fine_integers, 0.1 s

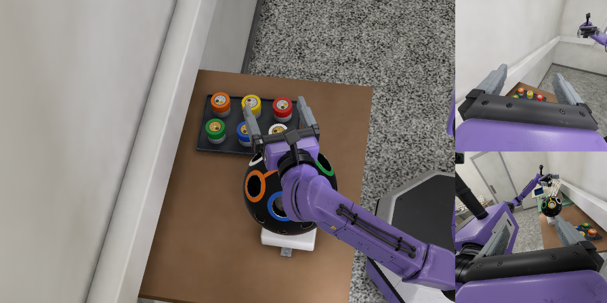R 358 -225 446, -13 98 -13, 99 11 -12, 94. L 461 338 405, 49 -87 -7, -86 -48 -14, 94. Base. Camera 229 1130 1585, 21 -49 -85, -96 -26 -9
35790,-22524,44594,-12732,-12784,-9672,9400,46056,33799,40475,16060,-10892,16248,9400,0,0,0

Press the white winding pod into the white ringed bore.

35810,-22519,44588,-12733,-12785,-9672,9400,46197,33622,40276,16096,-11161,16324,9400,-2,0,1
